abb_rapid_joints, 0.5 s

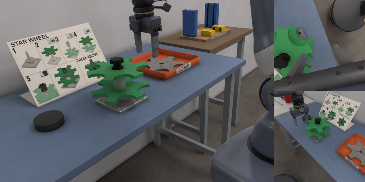R joints -11 25 75 0 80 98, 505 90 242, 0 -1 -100, -100 -5 0, 72. Torso joints 517. Base. Camera -202 621 519, 75 -50 -43, -59 -80 -9
MoveAbsJ [-11.5,25.3,74.8,-0.2,80.1,98.5], vmax, fine, tool0;
g_MoveTo 72.3;
Set_torso [516.6];
Set_base [0.0,0.0,0.0];

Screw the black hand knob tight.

Stop;
